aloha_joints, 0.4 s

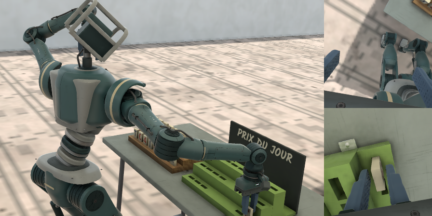R joints 107 117 -113 82 -97 82 -105, 171 -692 62, -1 0 -100, -95 31 1, 25. L joints 156 63 -107 116 136 -115 59, 268 277 434, 1 0 -100, 0 -100 0, 110. Torso joints 385. Base. Camera -1053 -1325 846, 72 62 -31, 66 -75 4
[2.731, 1.103, -1.862, 2.018, 2.381, -2.008, 1.026, 1.00, 1.872, 2.037, -1.969, 1.432, -1.696, 1.435, -1.826, 0.23, 0.385, 0.000, 0.000, 0.000]

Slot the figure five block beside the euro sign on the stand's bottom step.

[2.729, 1.107, -1.863, 2.025, 2.378, -2.004, 1.027, 1.00, 1.886, 2.052, -1.886, 1.471, -1.720, 1.532, -1.811, 0.22, 0.387, 0.000, 0.000, 0.000]
